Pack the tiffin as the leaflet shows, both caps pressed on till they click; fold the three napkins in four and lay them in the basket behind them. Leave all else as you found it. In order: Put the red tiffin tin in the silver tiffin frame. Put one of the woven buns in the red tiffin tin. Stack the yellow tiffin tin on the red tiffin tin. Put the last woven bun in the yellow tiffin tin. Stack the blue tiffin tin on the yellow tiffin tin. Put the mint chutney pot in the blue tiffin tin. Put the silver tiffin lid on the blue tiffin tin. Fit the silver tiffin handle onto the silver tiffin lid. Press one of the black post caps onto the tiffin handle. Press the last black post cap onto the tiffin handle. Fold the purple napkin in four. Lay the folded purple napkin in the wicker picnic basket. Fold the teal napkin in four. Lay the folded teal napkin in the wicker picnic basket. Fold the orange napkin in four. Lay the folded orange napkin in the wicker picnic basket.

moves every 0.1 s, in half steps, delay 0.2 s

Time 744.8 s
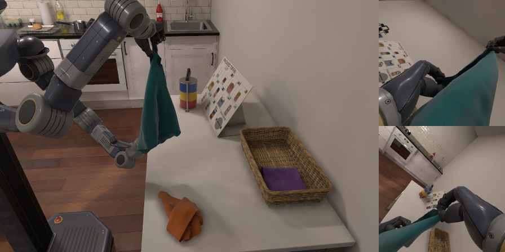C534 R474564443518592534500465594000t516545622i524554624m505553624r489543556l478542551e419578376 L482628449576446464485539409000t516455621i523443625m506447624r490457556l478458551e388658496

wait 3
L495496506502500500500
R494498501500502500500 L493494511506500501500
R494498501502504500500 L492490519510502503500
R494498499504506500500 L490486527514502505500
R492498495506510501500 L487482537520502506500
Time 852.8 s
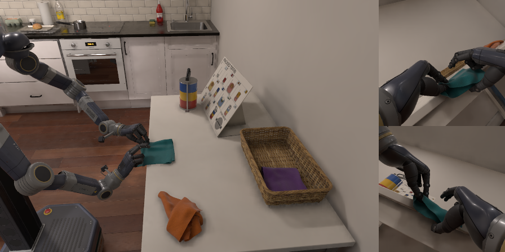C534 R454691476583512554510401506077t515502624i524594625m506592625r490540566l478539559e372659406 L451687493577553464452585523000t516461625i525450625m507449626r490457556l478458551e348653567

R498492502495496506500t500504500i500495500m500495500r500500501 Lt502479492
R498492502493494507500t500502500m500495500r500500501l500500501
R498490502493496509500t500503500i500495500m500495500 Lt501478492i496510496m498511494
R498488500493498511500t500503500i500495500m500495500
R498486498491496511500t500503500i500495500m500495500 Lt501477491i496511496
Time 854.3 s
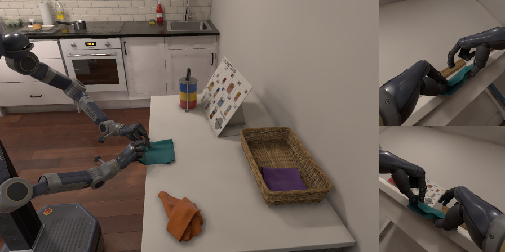C534 R454685474573543553535410525042t515518624i524575625m506575625r490540565l479539559e366655384 L451687493577553464452585523000t514461625i524451625m504450626r490457556l478458551e348653567

R498498498500500502500i500501500e506496499
Re506494499
R498498500
hold
hold
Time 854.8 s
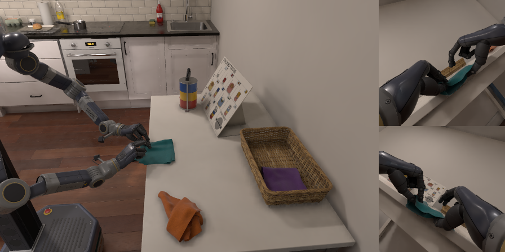C534 R454684473572546552537411526043t515518624i524576626m506576625r490540566l479539560e366654382 L451687493577553464452585523000t515460625i524450626m504450626r490457556l478458551e348653567

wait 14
Rt500501500
R498496498498500500500
R500492498498500502500t500506500i500497500m500498500r500500499l500500499
R500490498498500504500t500503500m500497500
R500490498496502504500t500503500m500499500
R502490496496502504500t500508498i500495499m500496499r500500498l501500498
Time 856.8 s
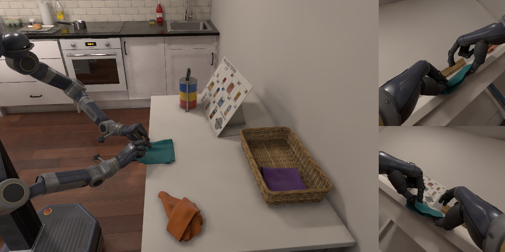C534 R454684473571547552538412527039t515521624i524574625m506575625r490540566l478539560e366653382 L451687493577553464452585523000t515460625i524450626m504450626r490457556l478458551e348653567

R504494496495500506500t499500500i500499500m500499500r500500501l501500500
R506498497498502504500t500504500i500497500m500498500r499500500
R506500497498502502500t500499501m500499501r500500501
R504502498498502502500t500503500i500496500m500496500l500500501
R502500498t500502500i500497500m500496500
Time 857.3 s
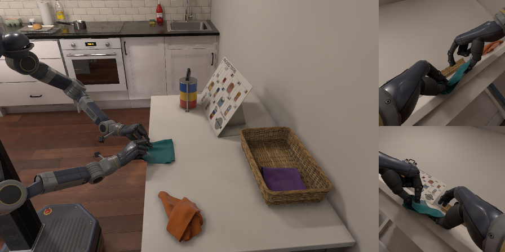C534 R456683472570551549542414530031t515525624i524570625m506572625r490540566l479539559e365654381 L451687493577553464452585523000t515460625i524450626m504450626r490457556l478458551e348653567

R500500498500500502500t500501500i500499500m500499500
Rt500507498i500497499m500498499r500500499l500500499
Rt500501500i500499500m500499500r499500500l500500499
Rt500507498i500496499m500496499r500500499l500500499
Rt501512497i499494499m500494499r500500497l501500497
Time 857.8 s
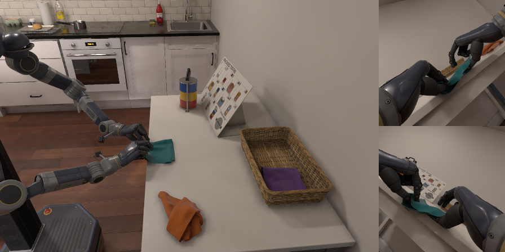C534 R457683472570553548543415530023t515529623i524566625m506568624r490540565l479539559e365654381 L451687493577553464452585523000t515460625i524450626m504450626r490457556l478458551e348653567

Rt500497501i500502501m500501501r500500501l500500501
Ri500503501m500502501
Ri501504501r500500502l500500502
Rt500497501
hold
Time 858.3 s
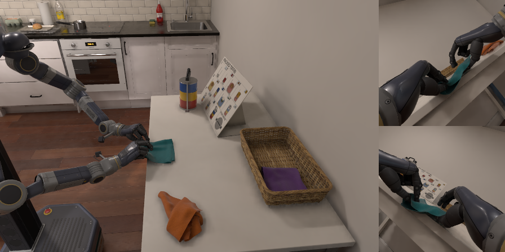C534 R457683472570553548543415530022t515529624i523566625m506566625r490540566l478539559e365654381 L451687493577553464452585523000t515460625i524450626m504450626r490457556l478458551e348653567

R498500500t500501500
R498502500t500506499i499497500m500498500
R496504500t500504500i500496500m500496500
R496504500i500496500m500496500
R496506498498500502500t500502500m500499500
R496506498t501510498i499495499m500496499r500501498l500500498
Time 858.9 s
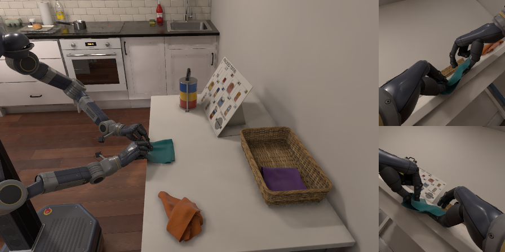C534 R457684472570553548543415530018t515531624i523564625m506565625r490540566l479539559e365654381 L451687493577553464452585523000t515460625i524450626m504450626r490457556l478458551e348653567

R496504498t500504500i500495500m500496500r500500501l501500500
R496504498t499503500r500500501l500500501
R496506498t499501501i500496500m500497501l500500501
R498506498t499503500i500495500m500496500
Rt500503500i500495500m500495500
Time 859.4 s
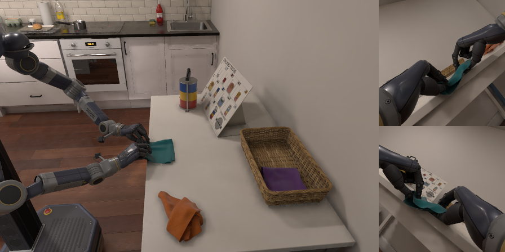C534 R456685471569554548544416531007t516537624i524558625m506559625r490540566l479539559e364654381 L451687493577553464452585523000t515460625i524450626m504450626r490457556l478458551e348653567

R498500500t500504500i500495500m500495500
R496500500t500504500i500494499m500495500
Rt500505500i500493499m500494500
Rt500501499m500493499
Rt500504499i498496499m500496498
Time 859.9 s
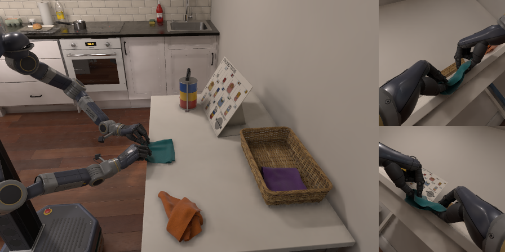C534 R456686471569554548544416531000t515539625i524553626m506555626r490540566l478539560e364654381 L451687493577553464452585523000t515460625i524450626m504450626r490457556l478458551e348653567

Rt501514496i497493498m499492496r500500498l500500499
Rt502522493i496490496m498489494r500500497l501500497
Rt503525490i496487495m498487493
Rr500500497l501501497
Rr500500497l501501497
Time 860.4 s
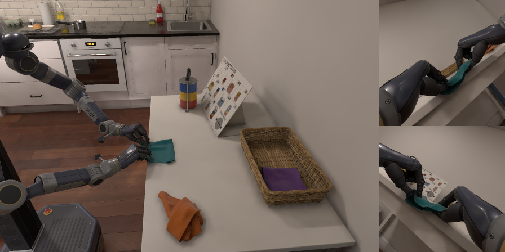C534 R456686471569554548544416531000t514539625i525552626m507554627r490540565l479539558e364654381 L451687493577553464452585523000t515460625i524450626m504450626r490457556l478458551e348653567

Rr500500497
Rr500500497l500500498
Rr500500497l500500498
Rl500500498
Rr500501498l500501498
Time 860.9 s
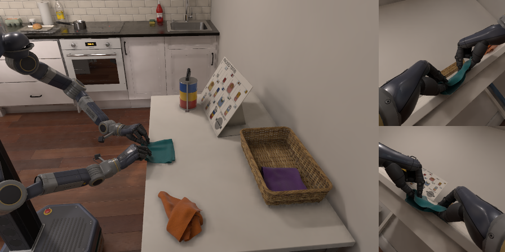C534 R456686471569554548544416531000t514539625i525551626m505554627r490540560l479540554e364654381 L451687493577553464452585523000t515460625i524450626m504450626r490457556l478458551e348653567

hold
Rr499501499
Rr499501499l500501499
hold
Rr500501499
Rr500501499
Rr500502499
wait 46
R500498498500500502500 L500496500
R500494498 L500492500500498500500
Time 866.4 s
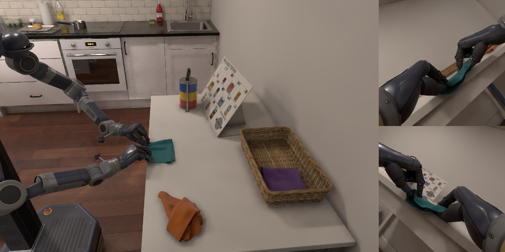C534 R456686471569554548544416531000t514539625i525551626m505554627r490543556l478542551e364654381 L451687493577553464452585523000t515460625i524450626m504450626r490457556l478458551e348653567

R500488498498500502500 L502484500500498502500
R502480500498498502500 L502478500502498502500
R504472500498498504500m500487493e509488491 L504470500502498502500
R504468500498498504500e507488489 L506466501502498504500
R506468499498496504500e505492492 L508464501502498504500
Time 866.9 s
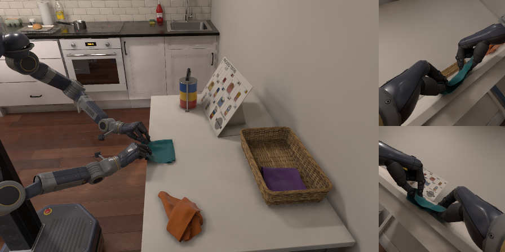C534 R456684471568556548546417532000t514539625i525551626m505554627r490543556l478542551e364654380 L452683493577554465451584523000t515460625i524450626m504450626r490457556l478458551e346653567

R508468499e505494494 L510464501502498504500
R510468499498498502500e508492497 L512464499e497510490
R512468499498498502500 L514464499502498502500e497512486
R514468501498498502500 L514466501502496502500e494518475
R514468501498498502500 L514466501500496502500e495522471
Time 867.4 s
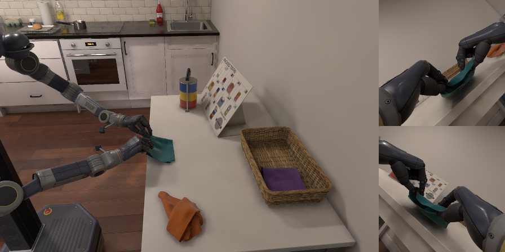C534 R459675471565559548548419535000t514539625i525551626m507554627r490543556l478542551e365651378 L455674493575557467447582523000t515460625i524450626m504450626r490457556l478458551e343656565

R514468501 L516466501500496502500e506510482
R514468501500498500500 L516466501502498502500e527482511
R516466501498496502500 L516464501502498502500e545458532
R516466501 L516466501502498502500e549448537
R512466505500496502500e501512516 L514468501502496504500e547446532
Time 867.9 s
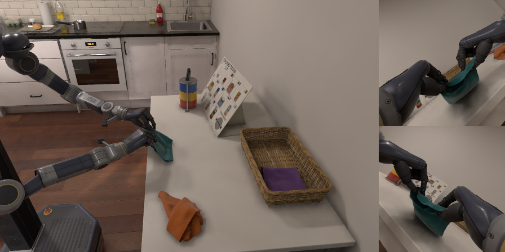C534 R464667471563561549548421537000t514539625i525551626m507554627r490543556l478542551e367650379 L460665493574560470445580522000t515460625i524450626m504450626r490457556l478458551e345658562

R510464505e480542544 L512466501e544448526
R510466501498498502500e470560567 L512464501502498502500e540448522
R510468499496498502500e487536551 L512464501502498502500e539450518
R510468499498498502500 L512466501502498504500e535450515
R512464499498498502500 L512464501502498504500
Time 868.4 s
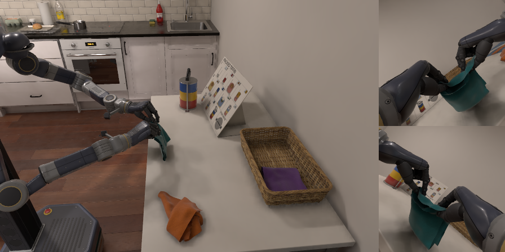C534 R468659472560563549549422540000t514539625i525551626m507554627r490543556l478542551e364658388 L465656494573562472442578522000t515460625i524450626m504450626r490457556l478458551e357643570

R512464499498498502500 L512464501502496502500
R510464499498498502500 L512464501502496502500
R510464499498498502500 L512464501502498504500
R510464501498498502500 L510464501
R510464501498496504500 L510464501500498502500
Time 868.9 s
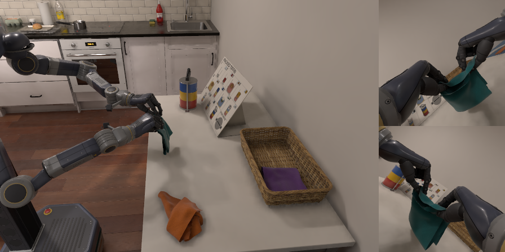C534 R471650472557566549549424543000t514539625i525551626m507553627r490543556l478542551e369657391 L468647494572565475439576522000t515460625i524450626m504450626r490457556l478458551e365630574

R508464501 L510464501500496502500
R508464501498498502500 L510464501502496504500e524438500
R508464501498498502500 L510464499e532396497
R510464499498496502500e514486499 L508464499502498504500e538348483
R508464499498496502500e526472496 L508466501e536324459
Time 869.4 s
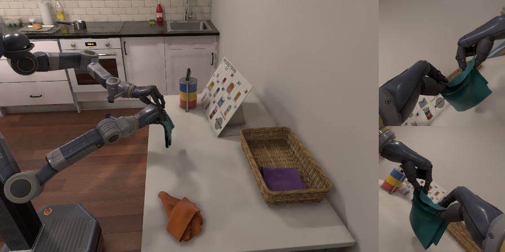C534 R474641473554568549550427546000t514539625i525551626m507553627r490543556l478542551e375651390 L472638494570567477436574521000t515460625i524450626m504450626r490457556l478458551e371616574

R506468501498498502500e525470490 L506470501502498502500e526342440
R504476498 L506472503502498502500e514374435
R502484500500498502500 L504480502e507416446
R500488500 L502486502e503452464
L500494502e502478482
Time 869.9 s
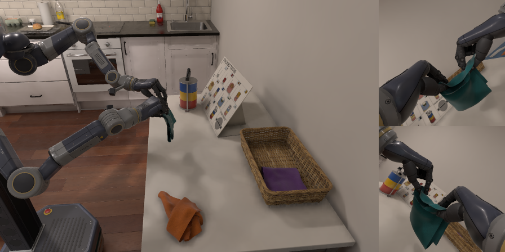C534 R477633473552570550551428548000t514539625i525551626m507553627r490543556l478542551e381645389 L474630494569569479434572521000t515460625i524450626m504450626r490457556l478458551e379576564

L498496502500498500500e503494492
hold
hold
hold
hold
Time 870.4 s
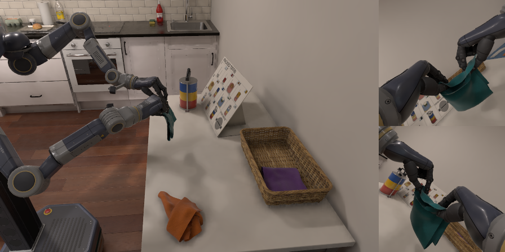C534 R477632473551570550551429548000t514539625i525551626m507553627r490543556l478542551e382644389 L475629494569569479434572520000t515460625i524450626m504450626r490457556l478458551e379569559

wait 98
Lm501511493
hold
hold
hold
Lt501476490
hold
B502499500
B507497500
B513494500
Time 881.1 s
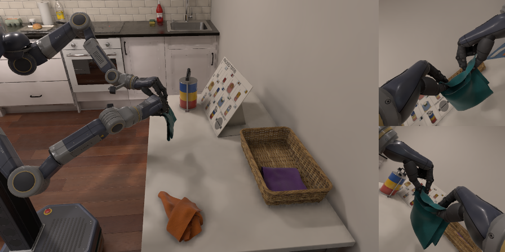C534 R477632473551570550551429548000t514539625i525551626m507553627r490543556l478542551e382644389 L475629494569569479434572520000t516460625i525449626m507449626r490457556l478458551e379569559

B519492500
B525489500
B531486500
B536484500
B540483499
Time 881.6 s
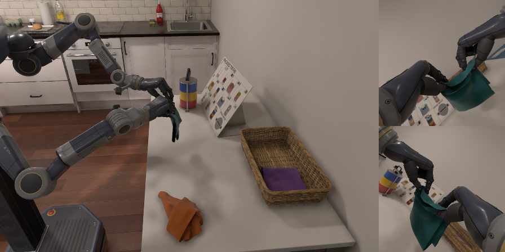C534 R484632471551570550551429548000t514539625i525551626m507553627r490543556l478542551e390644386 L481629492569569479434572520000t516460625i525449626m507449626r490457556l478458551e387569556

B544481499
B547479500
B550478500
B553477500
B554476499
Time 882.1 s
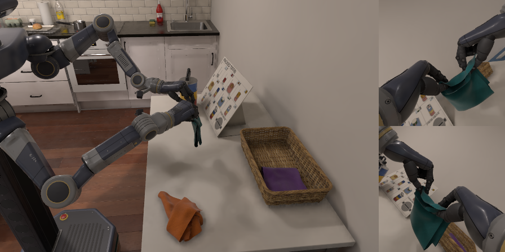C534 R509632462551570550551429548000t514539625i525551626m507553627r490543556l478542551e414644378 L506629484569569479434572520000t516460625i525449626m507449626r490457556l478458551e411569548

B555475499
B555475500
B555476500
B553477499
B551478499
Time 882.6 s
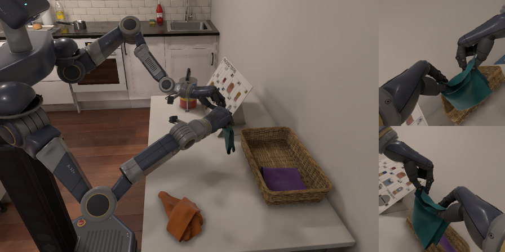C534 R540632451551570550551429548000t514539625i525551626m507553627r490543556l478542551e444644367 L537629473569569479434572520000t516460625i525449626m507449626r490457556l478458551e442569537

B548479500
B545480500
B541482500
B537484500
B532486500
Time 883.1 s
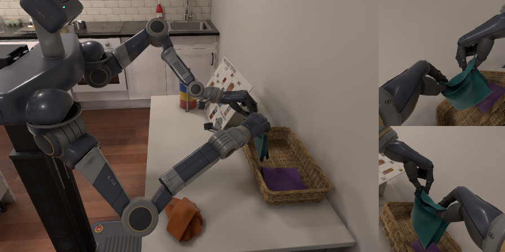C534 R568632441551570550551429548000t514539625i525551626m507553627r490543556l478542551e472644358 L566630463569569479434572520000t516460625i525449626m507449626r490457556l478458551e470569528

B527488500
B521491500
B515493500
B508496500
hold
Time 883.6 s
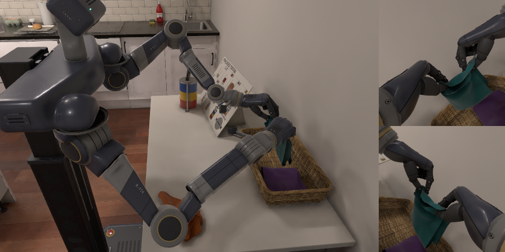C534 R585632435551570550551429548000t514539625i525551626m507553627r490543556l478542551e489644352 L583630457569569479434572520000t516460625i525449626m507449626r490457556l478458551e487569522

hold
hold
hold
hold
hold
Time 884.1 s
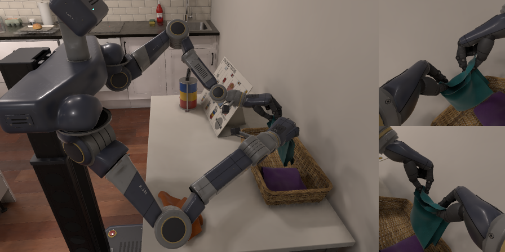C534 R587632434552570550551428548000t514539625i525551626m507553627r490543556l478542551e491644351 L584629456569569479434572520000t516460625i525449626m507449626r490457556l478458551e489569521

hold
hold
hold
hold
hold
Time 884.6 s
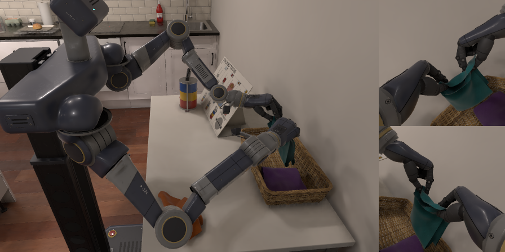C534 R587632434551570550551429548000t514539625i525551626m507553627r490543556l478542551e491644351 L585629456569569479434572520000t516460625i525449626m507449626r490457556l478458551e489569521

hold
hold
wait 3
R498498504 L498498504
R499498508 L499498508e499514512
R503498514 L501500514e496518520
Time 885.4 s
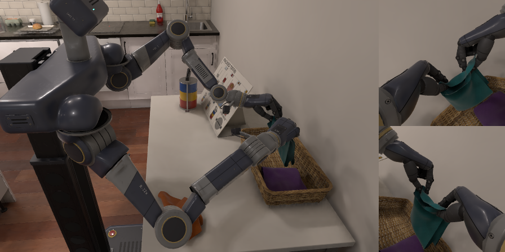C534 R587632434551570550551429548000t514539625i525551626m507553627r490543556l478542551e491644351 L585629456569569479434572520000t516460625i525449626m507449626r490457556l478458551e489569521

R504500520502498498500 L504500520500498500500e496520520
R506500527 L506500527
R509502531502500498500 L507502533500498500500
R509504533502500496500 L507502535
R509506533 L507504533500498500500
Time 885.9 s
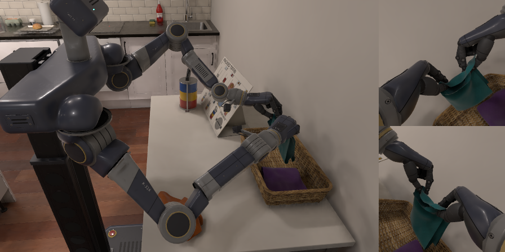C534 R589632440552569551550428548000t514539625i525551626m507553627r490543556l478542551e494643354 L586630461569569480433572520000t516460625i525449626m507449626r490457556l478458551e488572525

R509506531500498498500 L507506531
R509506529502498498500 L508506529500498500500
R510508527502498496500 L508506527
R510508525 L508506525500498500500
R510508525502498498500 L506508523
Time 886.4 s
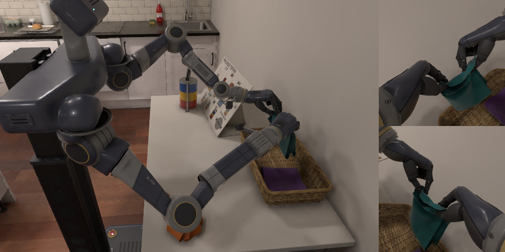C534 R593635449552567553548426547000t514539625i525551626m507553627r490543556l478542551e497642360 L589632470569570481433572519000t516460625i525449626m507449626r490457556l478458551e486576530

R512510523502498498500 L506508521500498500500
R512510519502500496500 L508508519500498498500
R511510517 L509508517500498498500
R513512515502500498500 L509510515500498500500
R513510513502498498500 L507510511500498502500
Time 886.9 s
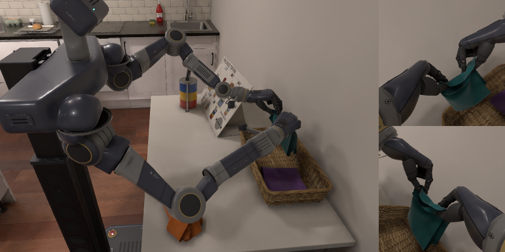C534 R597638455553565554546424546000t514539625i525550626m507553627r490543556l478542551e500641366 L592634476570569482433572517000t516460625i525449626m507449626r490457556l478458551e485580533

R513512511502498498500 L507512511500498502500
R513516511502498496500 L509514511502498502500
R513520513 L509516511502498502500
R513520511502500498500 L507518509
R513520509502498498500 L507520507500498502500
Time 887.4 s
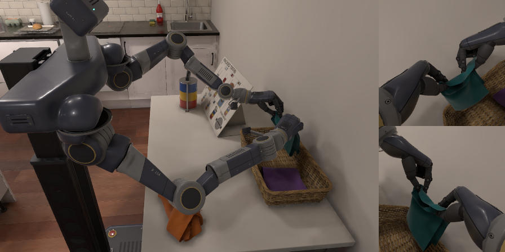C534 R602642459554563557543422545000t514539625i525550626m507553627r490543556l478542551e500643375 L595638480569570483432571517000t516460625i525449626m507449626r490457556l478458551e486584533

R511524509502498496500 L507522507
R513524507 L507524507502498502500
R513528507 L507524507
R513526507502498498500 L506524505
R512530505 L506524505500498502500
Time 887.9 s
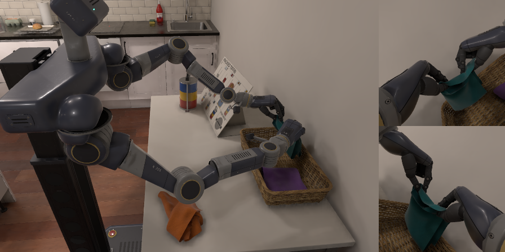C534 R606649462554561558542421544000t514539625i525550626m507553627r490543556l478542551e499643386 L598645482568572485430569516000t516460625i525449626m507449626r490457556l478458551e487589533

R510524505502500496500 L506522503
R508518503 L504518500
R504510500 L500510500
R498506500 L498504500e507502493
R496500498500500500500 Le507494491
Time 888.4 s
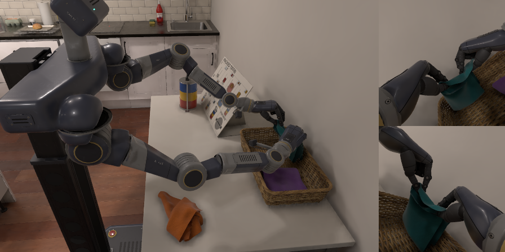C534 R610656464554559560540419543000t514539625i525550626m507553627r490543556l478542551e501638394 L600651484567573485429569515000t516460625i525449626m507449626r490457556l478458551e488595532

L498498498502500502500
hold
R496496496
hold
hold
